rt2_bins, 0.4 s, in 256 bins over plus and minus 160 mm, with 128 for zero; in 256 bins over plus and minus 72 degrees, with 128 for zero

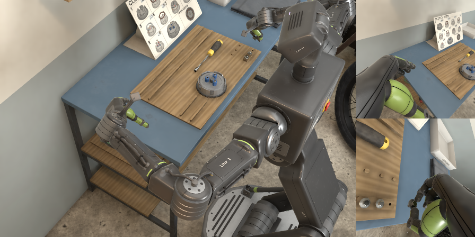R 377 -534 95, -21 -27 -94, 87 -48 -6, 4, tips 18 33 106, 19 61 108, 7 44 68, -10 41 60, -21 41 54. L 424 305 358, -21 -61 -77, -94 33 -1, 96, tips 15 12 123, 21 -106 124, 4 -106 125, -13 -107 122, -28 -104 102. Base. Camera -167 980 1434, 34 -53 -78, -84 -55 1

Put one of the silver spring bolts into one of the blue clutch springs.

0 128 131 129 128 128 129 250 128 128 128 128 128 128 128 128 128 128 128 128 128 128 128 128 128 128 128 128 128 0 128 128 128 128 128 128 128 128 128 128 128 128 128 128 128 128 128 128
